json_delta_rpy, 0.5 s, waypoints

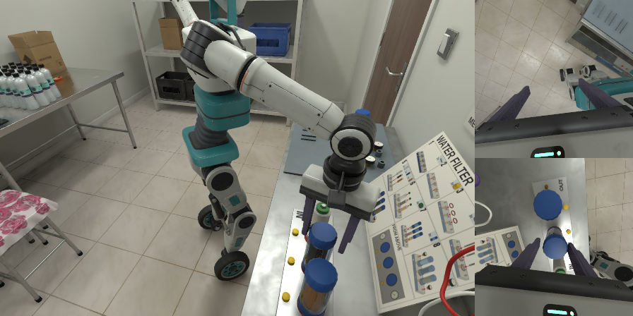R 50 -698 161, -1 0 -100, -56 83 1, 71. L 223 298 377, 0 0 -100, 0 -100 0, 128. Base. Camera -235 -951 633, 27 76 -59, 93 -36 -3

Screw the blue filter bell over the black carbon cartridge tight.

{"right": {"position": {"x": -0.3, "y": 0.0, "z": -0.1}, "rotation": {"roll": 0.7, "pitch": -0.3, "yaw": 61.6}}, "left": {"position": {"x": -0.4, "y": -0.1, "z": -0.1}}}
